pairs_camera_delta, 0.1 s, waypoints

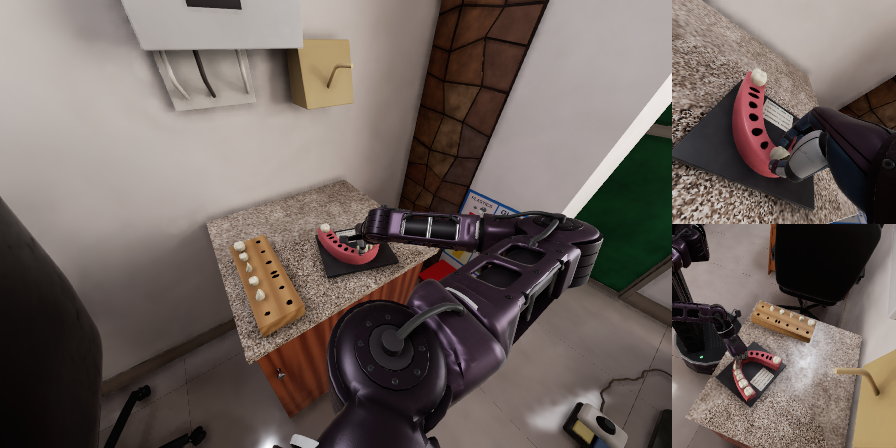R 70 71 662, -3 75 66, -8 -66 75, 11, tips 12 23 104, 13 56 106, 5 37 62, -8 33 54, -19 34 48. Base. Head -69 39. Camera 542, 0 -78 -63

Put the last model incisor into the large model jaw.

position x=-42 y=-26 z=-32 rotation rx=+0.0 ry=-11.4 rz=-11.1 grip=+5 thumb thumb_x=+1 thumb_y=-4 thumb_z=+1 index index_x=+0 index_y=+3 index_z=+0 middle middle_x=+0 middle_y=+0 middle_z=+0 ring ring_x=+0 ring_y=+1 ring_z=+1 little little_x=+1 little_y=+0 little_z=+1 | base forward=+0 left=+1 turn_left=+0.1 | head pan=+0.2 tilt=+0.0
